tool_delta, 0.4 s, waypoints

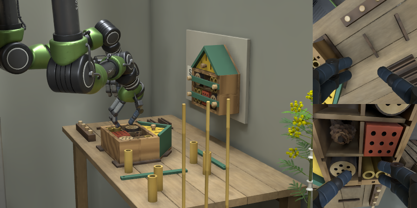R -115 447 1731, -25 93 27, -85 -8 -53, 40, tips 0 -29 146, 12 28 147, -12 28 147. L -156 375 1900, 0 100 0, 25 0 97, 39, tips 0 28 145, 12 -28 146, -12 -27 146. Base. Camera 555, 0 22 98, 100 1 0

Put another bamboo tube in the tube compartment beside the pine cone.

R623500446507513556502t500499500i500501500m500501500 L500500500500500500504t500502500i500498500m500498500 B500500500
